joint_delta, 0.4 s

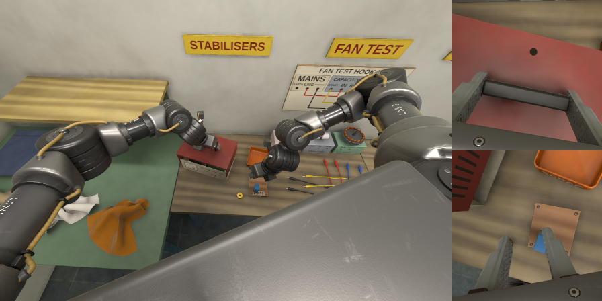R joints 70 50 -115 129 -47 -47 -25, 368 -260 132, 28 13 -95, -2 -99 -14, 36. L joints 72 -6 -96 69 -56 -28 -65, 560 -115 165, 32 -27 -91, -65 -76 0, 90. Torso joints 907. Base. Head -22 57. Camera 116 -26 790, 51 -20 -83, -37 -93 0

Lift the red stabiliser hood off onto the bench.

R500499499501498498503500 L551530554641375479637490 B500500500
